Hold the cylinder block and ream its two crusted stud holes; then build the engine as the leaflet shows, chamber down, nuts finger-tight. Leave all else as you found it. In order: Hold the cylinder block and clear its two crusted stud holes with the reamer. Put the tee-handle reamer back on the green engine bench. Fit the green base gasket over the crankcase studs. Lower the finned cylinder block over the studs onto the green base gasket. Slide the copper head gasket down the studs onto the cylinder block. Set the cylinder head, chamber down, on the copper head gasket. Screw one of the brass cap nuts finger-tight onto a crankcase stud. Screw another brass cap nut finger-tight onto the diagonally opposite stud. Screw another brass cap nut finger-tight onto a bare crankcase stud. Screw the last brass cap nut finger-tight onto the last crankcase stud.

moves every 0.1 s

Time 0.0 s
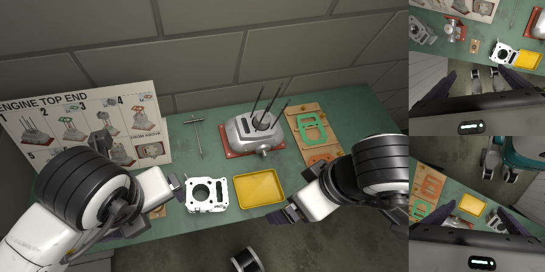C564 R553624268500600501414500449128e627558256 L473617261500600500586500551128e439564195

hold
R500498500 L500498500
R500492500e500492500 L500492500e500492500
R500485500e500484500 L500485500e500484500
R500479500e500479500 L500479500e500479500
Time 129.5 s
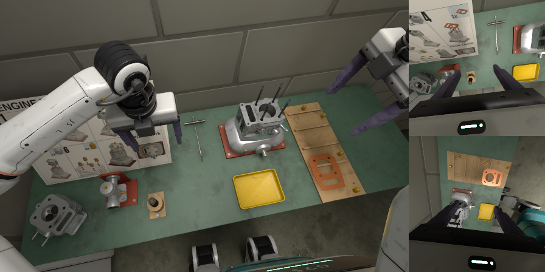C564 R585606317491600499519501402107e648544269 L471625305500600500598500520100e418570254

R522543489497501510500
R520544490498500510500e535544485
R519545490498500509500
R517546491498500509500
R515546492498500510500e521538480
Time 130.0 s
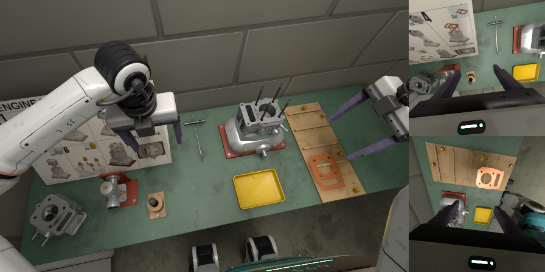C564 R596631311473596495518500402107e666565260 L471625305500600500598500520100e418570254

R515546492498500510500e517535480
R514546492498501510500e514530479
R513547493498501510500e510524482
R512544494498500509500
R510536495498500507500
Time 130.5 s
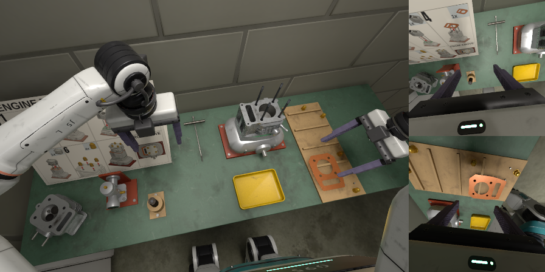C564 R603656307455589492518500402107e672580250 L471625305500600500598500520100e418570254

R507526496499500505500
R503513498
R501503500
hold
R500499500500501500500
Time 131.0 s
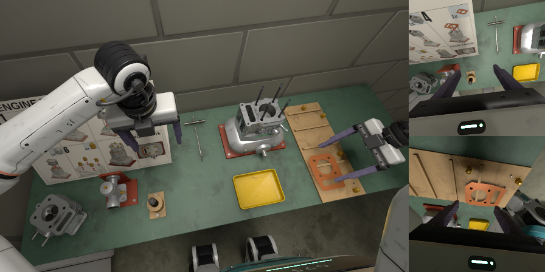C564 R605663306451587491518500402107e673582249 L471625305500600500598500520100e418570254

hold
hold
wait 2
R500501501
hold
hold
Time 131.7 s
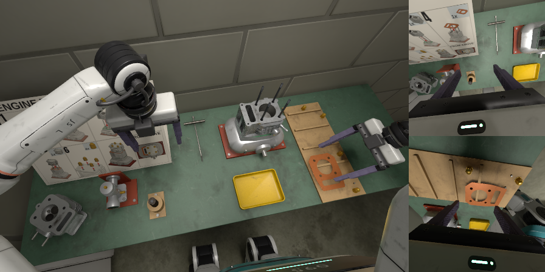C564 R605663306451587491517500402107e673582249 L471625305500600500598500520100e418570254

hold
R501518499502499500491
R501533498504498501500
R501525498
R501508499502500500500
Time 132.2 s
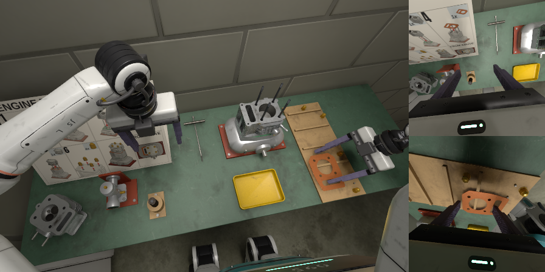C564 R605672306450586494519504402098e672583250 L472625305500600500598500520100e418570254

hold
hold
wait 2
R500500500500500500488
hold
hold
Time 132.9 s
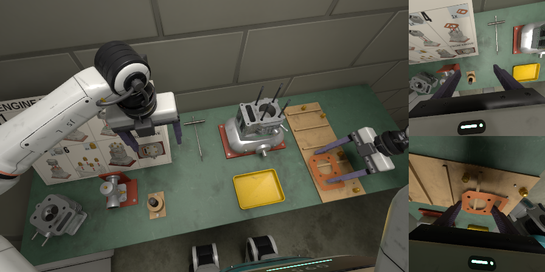C564 R605672306450587495519505402090e673583249 L471625305500600500598500520100e418570254

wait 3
R500500500500500500496
hold
hold
R500489500
R500479500500499500500
R499478500503493499500
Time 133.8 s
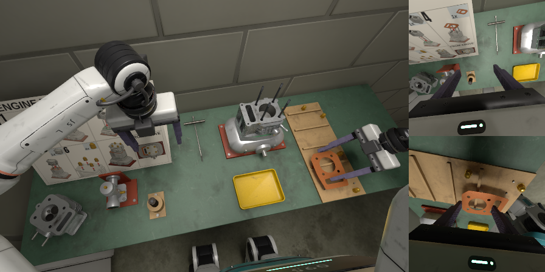C564 R606667306451587494521505402090e673583248 L471625305500600500598500520100e418570254

R499482500506487499500
R498485502508485500500
R498486502509484500500
R497487501509484499500
R497487501509484499500
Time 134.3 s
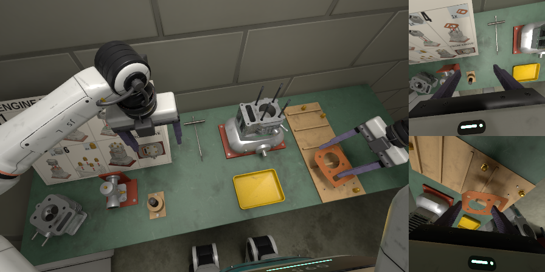C564 R604659306454589494548519414090e673582247 L471625305500600500598500520100e418570254

R496487502509484499500
R496487502509484499500
R496487503509484499500
R497487502508483499500
R496487502508483499500
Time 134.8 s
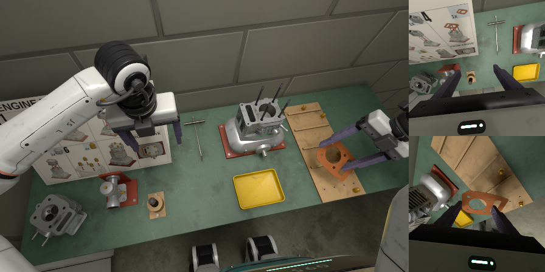C564 R603652308458591495572530438090e673581249 L471625305500600500598500520100e418570254

R496487502508484499500
R496487503509484499500
R496487502508484499500
R496487502508484499500
R496487503508483499500
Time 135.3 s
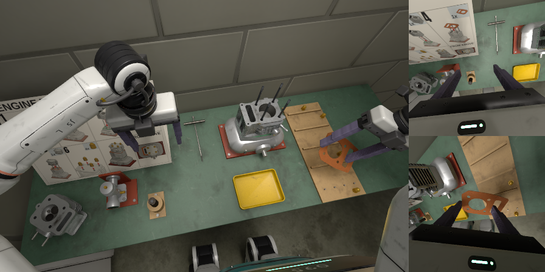C564 R600645309461592498588536468090e672580251 L471625305500600500598500520100e418570254

R496487503508483498500
R495487503508484498500
R495488502508484498500
R496488503508483498500
R496487503508483498500
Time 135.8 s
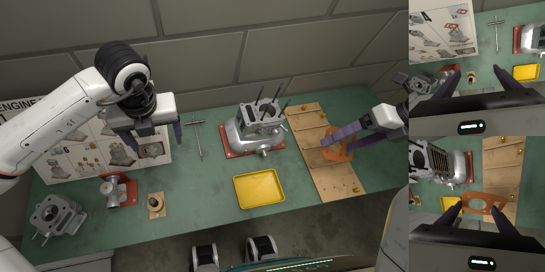C564 R598638311466594500594534503090e671577254 L471625305500600500598500520100e418570254

R496487503508484498500
R495487503508484498500
R495487503507483498500
R495487503507483498500
R495487503508483498500e497492504
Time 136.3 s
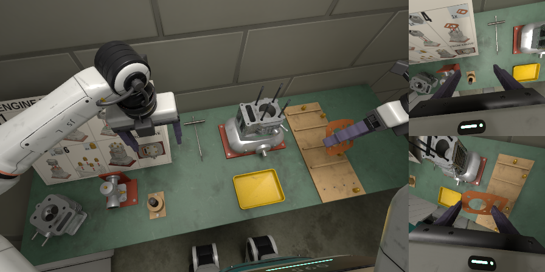C564 R595631312469595504589527537090e669575257 L471625305500600500598500520100e418570254

R495487503507483498500e497490504
R495487503507484498500
R496488503507484497500
R495488503507483497500
R494488503507483497500
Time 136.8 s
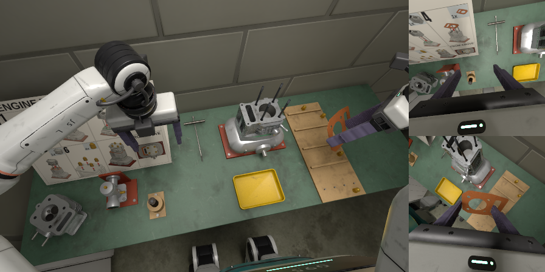C564 R593624314473596507573516566090e667571260 L471625305500600500598500520100e418570254

R494487504507483497500
R495487504507483497500
R495488504507485497500
R496493502504491498500
hold
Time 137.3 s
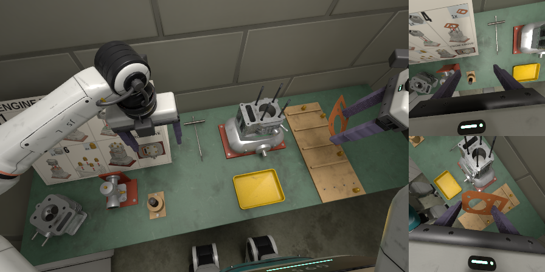C564 R590619315476596511555505583090e665568263 L471625305500600500598500520100e418570254

hold
hold
R500500500500500500500
R500499500501498500500
R498495501503493499500
R495490503505487497500
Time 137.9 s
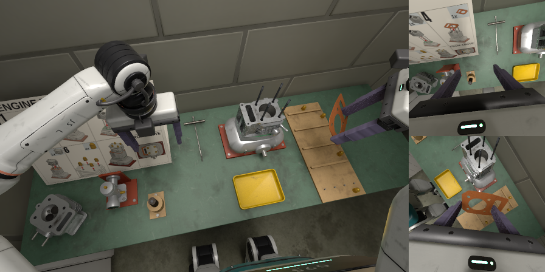C564 R590617316476596512549502587090e665568263 L471625305500600500598500520100e418570254

R493488504506483496500
R492488504507483496500
R492489504507483496500
R492489505507483496500e493490506
R491490506506483496500
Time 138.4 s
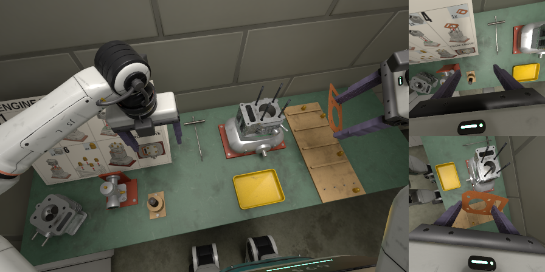C564 R585611318479596517518487597090e661564267 L471625305500600500598500520100e418570254

R491490505506483496500
R490492505507483496500
R490492506507484496500
R489494506506484495500
R488496507506483494500
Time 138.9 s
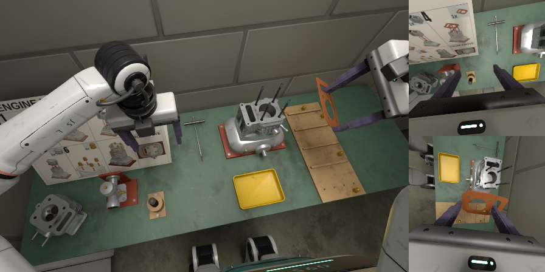C564 R580607322482596522485476596090e656560271 L471625305500600500598500520100e418570254

R487498507506483494500
R487499507506484495500
R488499507506484495500e491494506
R488499507506483495500
R487498506506483495500
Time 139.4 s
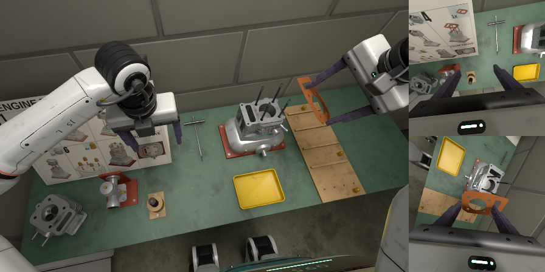C564 R573606326485595527453469583090e651557276 L471625305500600500598500520100e418570254

R487498506506484495500
R487498507506484494500
R487497507506484494500
R488497507506484494500
R488497507506484493500
